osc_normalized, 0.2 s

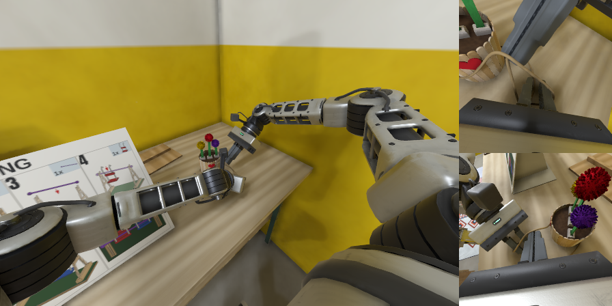R 477 -272 868, -3 74 -67, 100 4 0, 1. L 445 -281 796, 43 -60 -67, -81 -59 1, 14. Base. Camera 113 -47 1216, 68 -44 -59, -54 -84 0

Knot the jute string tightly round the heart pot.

[0.000, -0.008, -0.012, 0.000, 0.000, 0.000, 0.99, 0.000, 0.004, -0.020, 0.000, 0.000, 0.000, 0.74, 0.000, 0.000, 0.000]
